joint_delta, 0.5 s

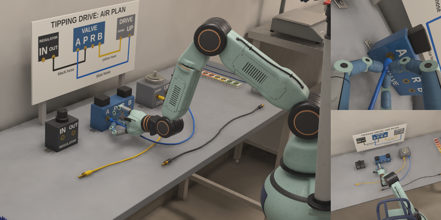R joints 5 46 114 19 -62 57, 628 -127 897, 89 -36 -29, -20 -86 47, 12, tips 0 -14 133, 13 7 133, -12 7 133. Torso joints 268. Base. Camera 76 1590 1769, 19 -89 -41, -96 -25 9

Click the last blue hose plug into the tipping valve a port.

R502498491500511497488t500512493i484491489m517490488 B500500500
